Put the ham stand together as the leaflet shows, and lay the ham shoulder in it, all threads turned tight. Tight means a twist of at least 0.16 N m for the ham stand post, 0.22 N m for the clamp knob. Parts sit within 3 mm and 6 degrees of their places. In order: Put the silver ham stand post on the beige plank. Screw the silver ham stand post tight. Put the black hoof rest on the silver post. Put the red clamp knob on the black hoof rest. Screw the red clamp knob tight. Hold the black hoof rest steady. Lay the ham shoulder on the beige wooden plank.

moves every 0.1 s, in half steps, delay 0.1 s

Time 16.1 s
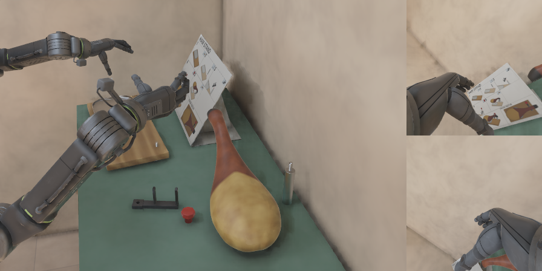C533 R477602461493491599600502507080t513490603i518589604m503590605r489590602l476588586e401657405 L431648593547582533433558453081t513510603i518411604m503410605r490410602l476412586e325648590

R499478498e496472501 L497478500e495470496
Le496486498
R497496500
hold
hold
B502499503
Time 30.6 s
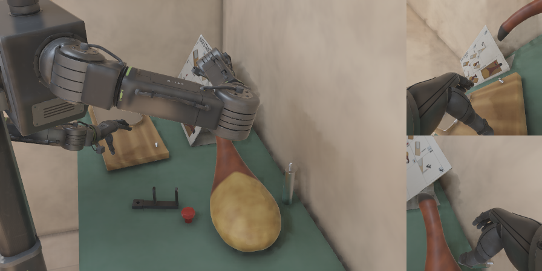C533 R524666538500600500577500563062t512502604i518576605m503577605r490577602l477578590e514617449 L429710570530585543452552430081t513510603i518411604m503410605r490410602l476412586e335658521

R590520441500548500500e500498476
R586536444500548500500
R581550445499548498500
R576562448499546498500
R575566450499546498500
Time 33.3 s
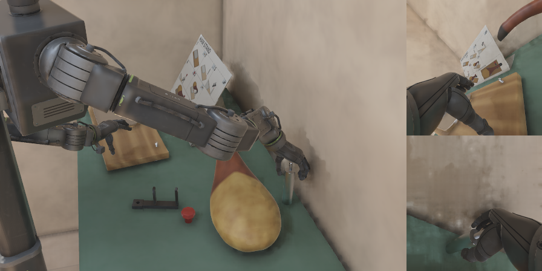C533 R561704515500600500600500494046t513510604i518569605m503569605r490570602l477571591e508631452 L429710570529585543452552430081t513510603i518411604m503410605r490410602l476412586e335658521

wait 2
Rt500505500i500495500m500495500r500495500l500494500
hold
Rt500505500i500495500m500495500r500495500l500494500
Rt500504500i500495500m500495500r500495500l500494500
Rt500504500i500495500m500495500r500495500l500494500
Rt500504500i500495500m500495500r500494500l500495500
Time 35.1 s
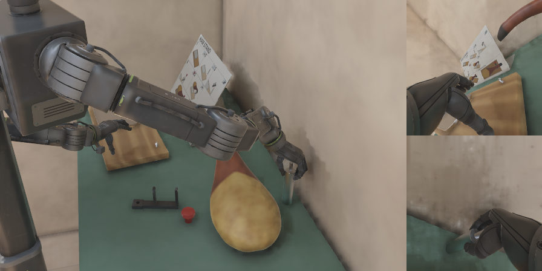C533 R561704515500600500600500494023t513522604i518557605m503557605r490552602l477553591e508631452 L429710570529585543452552430081t513510603i518411604m503410605r490410602l476412586e335658521

Rt501516496i499488497m501493498
Rt501513497i499490498m501494498
hold
Rt501514496
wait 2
R497498500t501518495i499489497
R497494500m500494498
R500488500t501519495
R500478500
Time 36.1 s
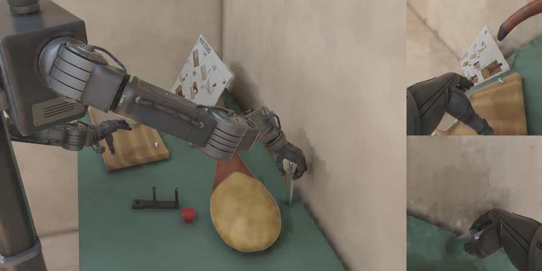C533 R561704515500600500600500494023t513521604i518556606m503556605r490550602l477551591e508631452 L429710570529585543452552430081t513510603i518411604m503410605r490410602l476412586e335658521

R498468501t502521494i499487496m501493498
R497460500t502523492i499485495m501492497
R497458500t502525491i499484495m501491497
R499462498m500490496
R497474500
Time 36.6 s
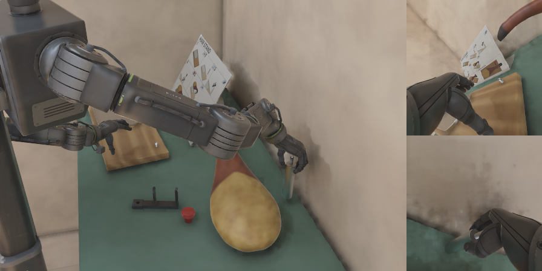C533 R561698515500600500600500494023t513522604i517557606m503557606r490550602l477551591e509629450 L429710570529585543452552430081t513510603i518411604m503410605r490410602l476412586e335658521

Re506488498
hold
hold
R499496498
hold
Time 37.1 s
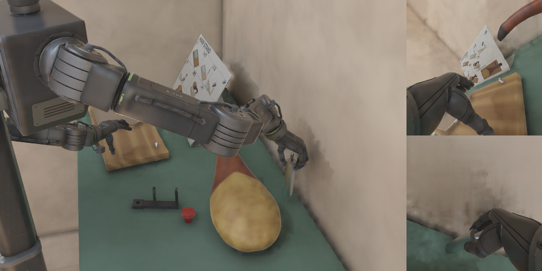C533 R561696515500600500600500494022t513522604i517557606m502557606r490550602l477551591e510627449 L429710570529585543452552430081t513510603i518411604m503410605r490410602l476412586e335658521

R492486503500496500500
R483468510500488500500
R468442520500476500500
R450416530500466500500
R439398536500458500500
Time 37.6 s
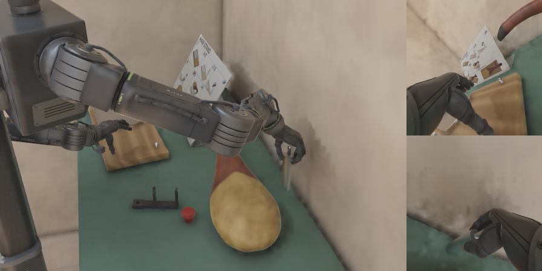C533 R558690517500600500600500503022t513522604i517557606m502557606r490550602l477551591e511625447 L429710570529585543452552430081t513510603i518411604m503410605r490410602l476412586e335658521

R433390540500454500500e516454474
R431386541498452501500e516450481
R432384543498452501500e514452488
R431388544498452501500e513450494
R428392544501452502500e514440502
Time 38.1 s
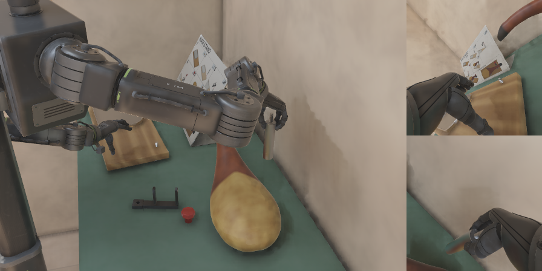C533 R544667526500600500593500536022t513522604i517557606m502557606r490550602l477551591e514616442 L429710570529585543452552430081t513510603i518411604m503410605r490410602l476412586e335658521

R421410548501452502500e513444511
R409434555501452502500e508462526
R397460563498452501500t501524491i500483494e505480538
R389480569498452501500e501494550
R384492572501452502500e498502560
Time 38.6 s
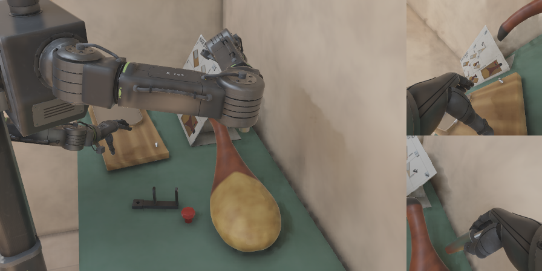C533 R526652537500600499575500567022t513522604i518557606m502557606r490550602l477551591e516607445 L429710570529585543452552430081t513510603i518411604m503410605r490410602l476412586e335658521

R383496573501454502500e496504564
R383496573501454502500e494504568
R384496572500452500500e490504573
R384498572500452500500e487504575
R383500570501452502500e482504579
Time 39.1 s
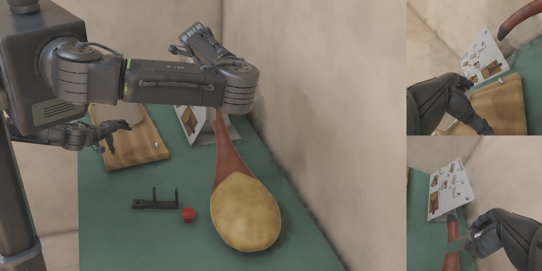C533 R501652553500600499547500588022t512522604i519556606m503557606r490550602l477551591e515608459 L429710570529585543452552430081t513510603i518411604m503410605r490410602l476412586e335658521

R388512567501452502500
R396530561501452502500
R407556556501454502500e468544562
R417578549501454502500
R423594547501454502500
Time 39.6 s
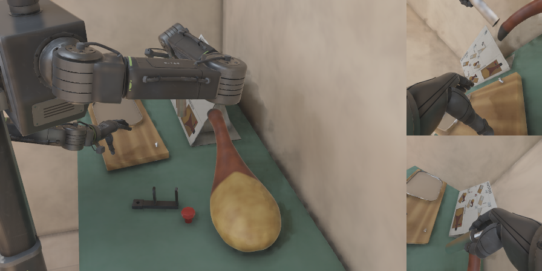C533 R479658567500600499513501599022t512522604i519556606m503557606r490550602l477551591e510611475 L429710570529585543452552430081t513510603i518411604m503410605r490410602l476412586e335658521

R426600545503452500500
R425602543502452499500
R427602542502454499500
R433592537503458500500
R446574531503466500500
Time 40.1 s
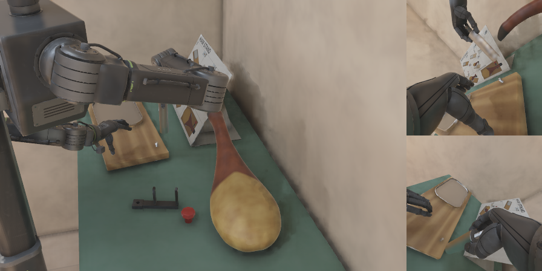C533 R463680577500600499478501598022t512522604i519556606m503557606r490550602l477551591e501623487 L429710570529585543452552430081t513510603i518411604m503410605r490410602l476412586e335658521

R463550521503476500500e466516531
R481526511
hold
Rt504524491
hold
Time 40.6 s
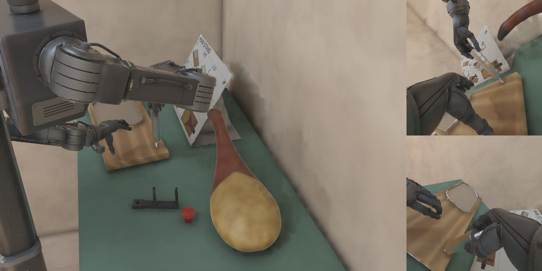C533 R457689581500600500465500594022t512522604i519556606m503557606r490550602l477551591e494627493 L429710570529585543452552430081t513510603i518411604m503410605r490410602l476412586e335658521

hold
hold
hold
R498498497
R497500495
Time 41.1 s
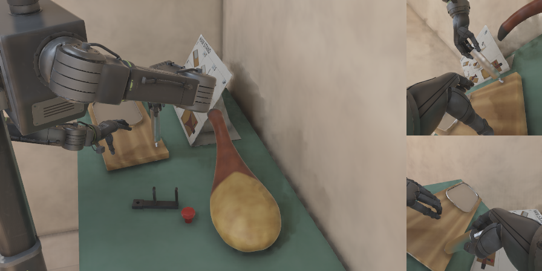C533 R457689581500600500465500594022t513522604i519556606m503557606r490550602l477551591e494627493 L429710570529585543452552430081t513510603i518411604m503410605r490410602l476412586e335658521

R495504493
R495506493502500499500
R498506494
R498506497
R499508498
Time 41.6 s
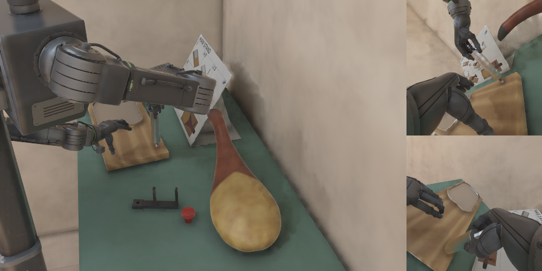C533 R457691581500600501465499594022t513522604i519556606m503557606r490550602l477551591e494628493 L429710570529585543452552430081t513510603i518411604m503410605r490410602l476412586e335658521

R499510498
R499510498i498484494m502490495
R499510498
R499508498
R499506498
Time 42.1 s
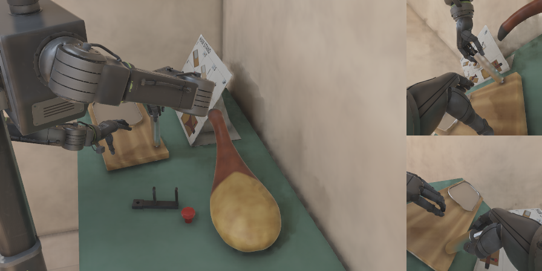C533 R456694581500600501465499594022t513521604i518556605m504556605r490550602l477551591e493629493 L429710570529585543452552430081t513510603i518411604m503410605r490410602l476412586e335658521

R500504497t501525491i499484495m500491497
R500504497
hold
hold
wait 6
R499502498t501513497i500491498m500495498 L499506498
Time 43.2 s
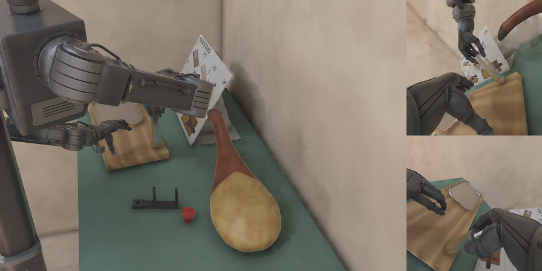C533 R456695581500600501465499594023t513521604i517557606m504557605r490550602l477551591e492630493 L429710570530585543452552430081t513510603i518411604m503410605r490410602l476412586e335658521

R499500498497500500500t500499500i500499500m500499500 L499516498
R495500496i500501500m500501500r500501500l500501500 L499524498
R490500493t500499500i500502500m500502500r500502500l500502500 L499526498
R478500486t500499500i500502500m500502500r500503500l500503500 L497522500
R469500478t500498500i500503500m500502500r500504500l500504500 L498518497
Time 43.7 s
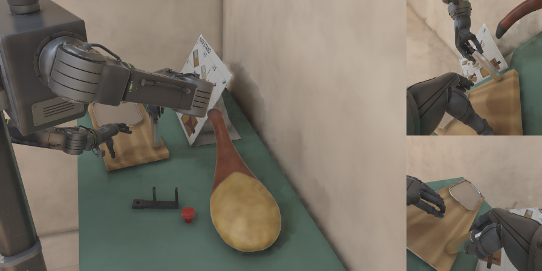C533 R456695580500600500465500594027t512519604i517558606m503559606r490550602l477552591e492630493 L429714570530585543452552430081t513510603i518411604m503410605r490410602l476412586e336658522

R465500471t500492500i500508500m500507500r500512500l500511501 L498514497
R463500465t500488500i500512499m501512499r501516499l499518500 L498516497
R475500461t500488500i500512499m500515498r501517497l499518500
R496500463m500508499r502514497l501512499 L498514501t501503499
R524500483m500502500r501506499l502506499
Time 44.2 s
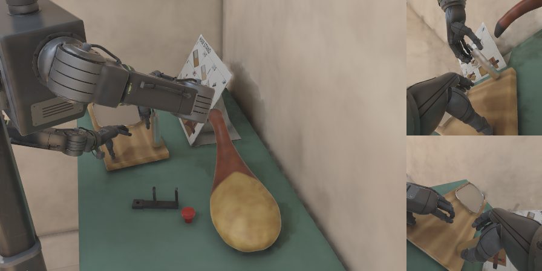C533 R450695574501600500465500594053t512508604i517572605m504574605r489574602l475575592e493632490 L428715569529586542451551429081t512506604i518411604m503410605r490410602l476412586e337659522

R544502503r500498501l503500500e517484496 Lt502506498
R559502514 Lt502507498
R565502520m500499500r499494501l501496501 Lt501508498
R568502523r498491501 Lt501509497
R562502525m498491500r499493500l499499501 Lt500510497
